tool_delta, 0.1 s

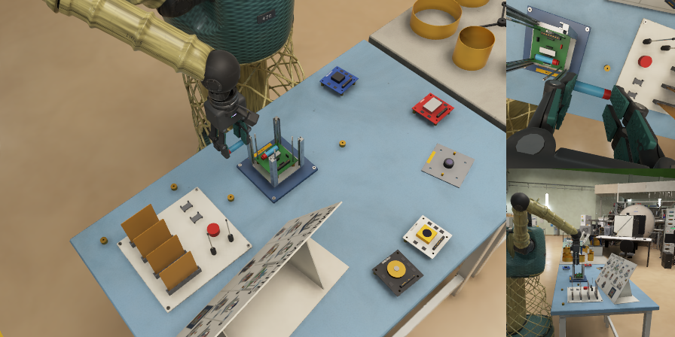R -133 978 761, -1 100 0, -77 -1 -64, 49. Base. Camera 2056, -7 82 57, 100 8 0

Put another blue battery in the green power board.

R518444483501500500490 B500500500
